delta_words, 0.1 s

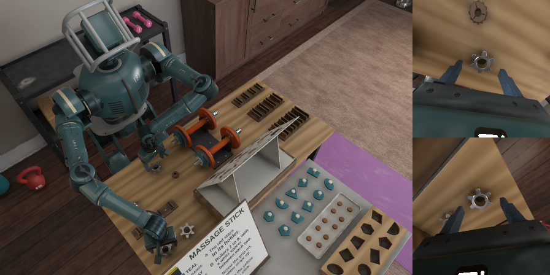R -196 1163 370, -2 100 1, -96 -1 -30, 80. L -269 1159 750, 0 100 0, -63 0 -77, 80. Base. Camera 1216, -2 79 61, 100 3 0

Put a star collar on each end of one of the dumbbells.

R down 5 cw 1 L right 1 down 6 tipaway 0
